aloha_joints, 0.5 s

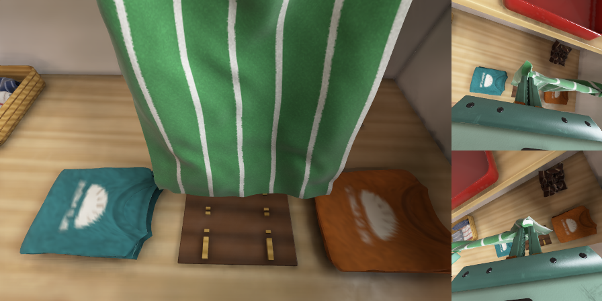R joints 158 38 -76 111 -107 128 -132, 374 -127 1255, 52 11 -85, -14 -97 -21, 8. L joints 149 33 -67 110 163 -134 136, 381 104 1254, 52 -14 -84, -5 -99 14, 2. Torso joints 213. Base. Head 0 54. Camera 197 0 1235, 58 0 -81, 0 -100 0
[2.606, 0.576, -1.164, 1.922, 2.847, -2.333, 2.370, 0.01, 2.751, 0.663, -1.320, 1.942, -1.865, 2.225, -2.300, 0.08, 0.213, 0.000, 0.000, 0.000, 0.000, 0.949]

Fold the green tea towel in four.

[2.606, 0.579, -1.162, 1.925, 2.846, -2.333, 2.369, 0.00, 2.751, 0.661, -1.320, 1.943, -1.865, 2.225, -2.297, 0.04, 0.213, 0.000, 0.001, 0.000, 0.000, 0.949]
